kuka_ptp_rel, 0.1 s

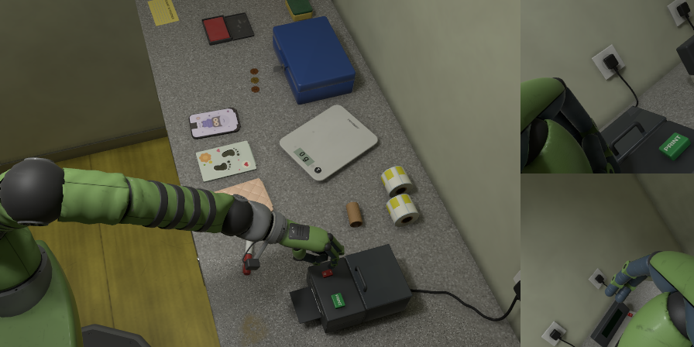R joints 23 -43 15 142 -14 2 82, 446 -306 410, 82 45 -35, 48 -88 -1, 118, tips 15 -28 141, 23 110 144, 6 110 144. L joints -59 55 -54 103 148 26 -132, 741 -39 114, 42 -16 -89, -83 33 -45, 0, tips 22 -48 91, 15 -42 145, 6 -33 81. Torso joints 477. Camera 480 -508 1221, 14 55 -82, 96 -27 -2

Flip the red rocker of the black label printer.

L: PTP_REL {A1 0.02, A2 0.29, A3 -0.10, A4 0.13, A5 0.23, A6 0.35, A7 -0.04}
